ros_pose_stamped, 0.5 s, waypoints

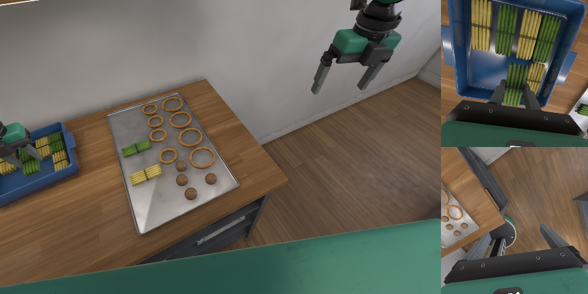R 489 -351 297, 0 0 -100, 0 -100 0, 110. L 543 528 75, 1 0 -100, 44 -90 0, 38. Base. Camera 128 -9 587, 60 -8 -80, -14 -99 0
right_pose: {position: {x: 0.4890, y: -0.3505, z: 0.2966}, orientation: {x: -1.000, y: 0.000, z: 0.001, w: 0.000}}
right_gripper: {position: 0.1100}
left_pose: {position: {x: 0.5427, y: 0.5277, z: 0.0754}, orientation: {x: 0.974, y: 0.227, z: 0.003, w: 0.001}}
left_gripper: {position: 0.0381}
base: {forward: 0.0000, left: 0.0000, turn_left: 0.000}

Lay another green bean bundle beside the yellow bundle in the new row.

right_pose: {position: {x: 0.4892, y: -0.3513, z: 0.2965}, orientation: {x: -1.000, y: 0.000, z: 0.000, w: 0.000}}
left_pose: {position: {x: 0.5424, y: 0.5257, z: 0.0334}, orientation: {x: 0.975, y: 0.223, z: 0.000, w: 0.004}}
left_gripper: {position: 0.0362}
base: {forward: -0.0001, left: -0.0001, turn_left: -0.001}
